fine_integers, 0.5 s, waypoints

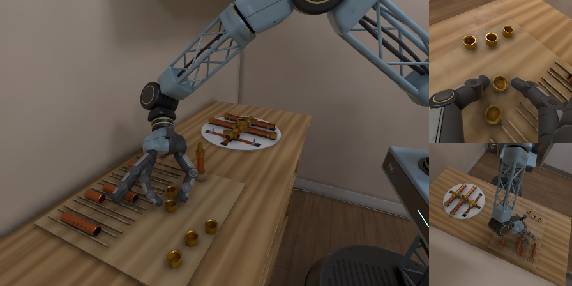R 734 220 43, -38 65 -67, 82 57 9, 38, tips 0 -31 175, 30 124 157, 0 30 178, -30 124 157. Base. Camera 498 631 437, 25 -85 -47, -96 -29 1
73449,21970,4277,-10506,-21282,-5875,3777,0,-3146,17545,3034,12392,15730,0,2961,17802,-3034,12442,15663,0,0,0

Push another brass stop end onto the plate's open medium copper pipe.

73470,21962,3165,-10524,-21301,-5881,2676,0,-2746,17545,3034,12342,15767,0,2205,17802,-3034,12407,15677,2,0,-4
